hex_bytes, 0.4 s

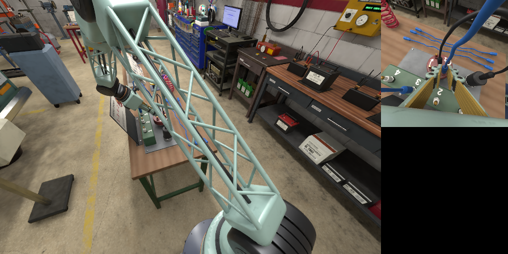R -250 627 749, 46 81 35, 59 1 -80, 18. Camera 1585, 0 72 70, 100 0 0

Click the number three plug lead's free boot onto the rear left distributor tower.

7A27FC8757F38177F7FFF
